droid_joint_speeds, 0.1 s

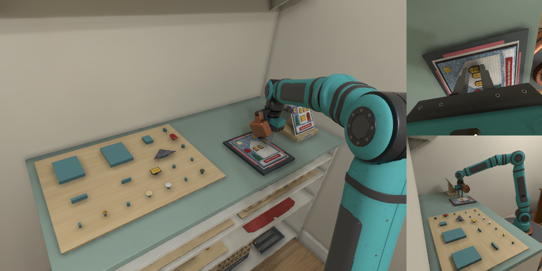R joints 55 11 101 0 68 -123, 451 -561 827, 0 0 -100, -92 39 0, 25. Camera 247 365 1417, 40 -73 -55, -85 -52 8

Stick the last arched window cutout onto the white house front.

[0.00, 0.01, 0.09, 0.00, -0.10, 0.00, 0.80]
